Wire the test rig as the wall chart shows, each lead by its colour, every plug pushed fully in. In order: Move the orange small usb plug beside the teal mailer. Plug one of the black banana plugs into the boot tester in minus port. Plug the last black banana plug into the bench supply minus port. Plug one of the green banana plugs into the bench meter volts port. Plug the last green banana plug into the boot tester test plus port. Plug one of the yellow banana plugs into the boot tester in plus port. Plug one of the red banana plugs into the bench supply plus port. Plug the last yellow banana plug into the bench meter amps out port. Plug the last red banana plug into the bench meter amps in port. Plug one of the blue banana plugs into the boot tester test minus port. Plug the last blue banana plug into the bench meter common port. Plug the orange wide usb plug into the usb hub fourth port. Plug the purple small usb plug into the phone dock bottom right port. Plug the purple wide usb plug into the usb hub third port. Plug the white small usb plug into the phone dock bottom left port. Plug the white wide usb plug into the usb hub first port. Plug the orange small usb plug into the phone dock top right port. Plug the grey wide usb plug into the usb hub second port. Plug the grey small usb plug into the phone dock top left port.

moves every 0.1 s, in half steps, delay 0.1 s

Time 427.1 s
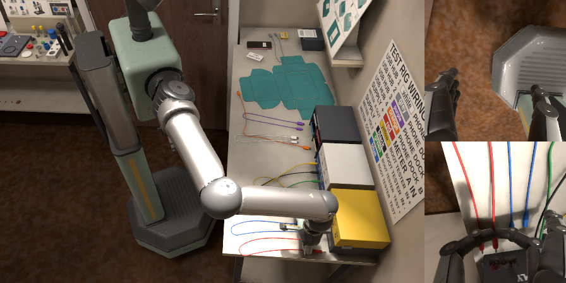C552 R570759348506599511507489599000t500490629i523589639m500506631r477589640e497661337 L425855533500600500536500407126t500576645i523426647m500426647r477426647e428724586

R494438501
R493422504i500499501r500499501
R494416517r500498501
R497422536r500497502
R500448562503498501500i500500499r500498501
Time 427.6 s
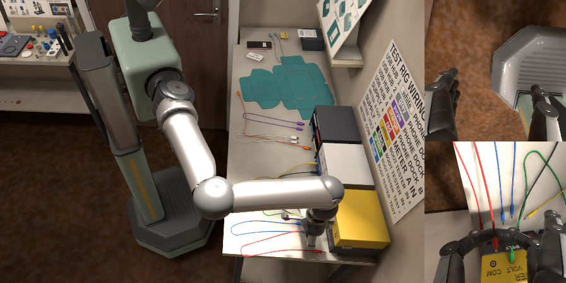C552 R569740351507599511507489599000t500490629i523589640m500506631r477587641e493658335 L425855533500600500536500407126t500576645i523426647m500426647r477426647e428724586

R503478588i500501499
R505496600503496501500i500500499
R507504596504496500500i500497502m500496498
R506528577i500497502
R504552553503498501500
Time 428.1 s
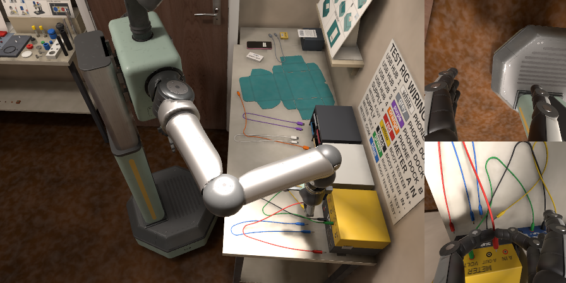C552 R571740375506599514505486599000t500490629i523587641m500506631r477586641e500661338 L425855533500600500536500407126t500576645i523426647m500426647r477426647e428724586

R503570526
R504574507i500499500m500495497r500499500
R509564500
R515550499
R521534497i500501500r500501499
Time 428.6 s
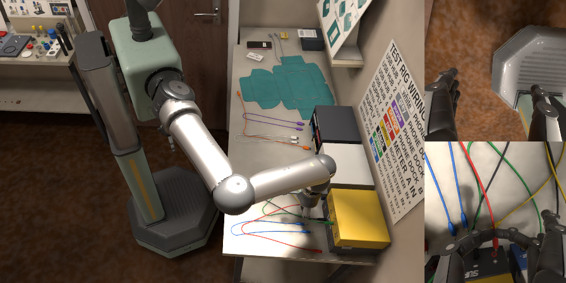C552 R574758378505599515504485599000t500490629i523585641m500506631r477585641e506665341 L425855533500600500536500407126t500576645i523426647m500426647r477426647e428724586

R525520500499500498500r500501500
R516508500
R504500500
hold
Ri500500499
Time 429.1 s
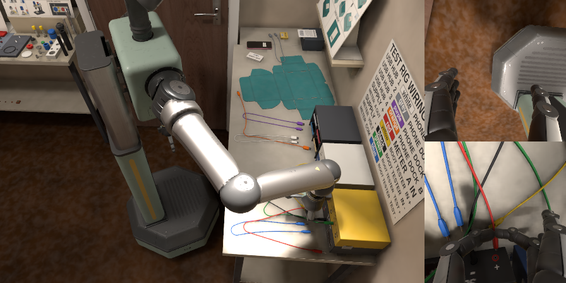C552 R578761378506599514504485599000t500490629i523586641m500506631r477586641e509667343 L425855533500600500536500407126t500576645i523426647m500426647r477426647e428724586

hold
R505492497
R511486494i500501500
R511490496
R511500499
